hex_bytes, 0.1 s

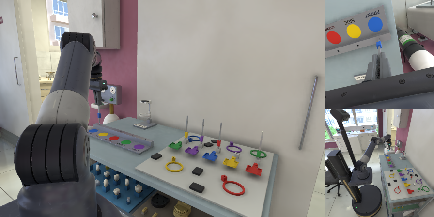R -327 228 993, 6 99 8, -84 0 54, 4. Base. Camera 383, 1 24 97, 100 -4 0

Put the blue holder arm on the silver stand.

7F380B81B800800800FFF800800800
